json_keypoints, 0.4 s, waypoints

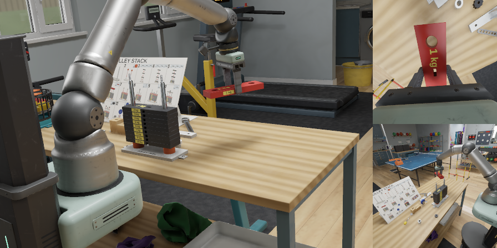R 658 -25 981, 6 -3 -100, 48 88 0, 55. Base. Camera -554 -801 1294, 74 61 -28, 61 -79 -9
{"arm": {"points": [650.7, -20.8, 1100.5, 640.0, -57.8, 980.8, 676.0, 8.0, 980.7]}, "base": [0.0, 0.0, 0.000]}

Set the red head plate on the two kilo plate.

{"arm": {"points": [608.0, 36.9, 1166.9, 586.7, 11.0, 1047.2, 639.0, 48.9, 1047.2]}}
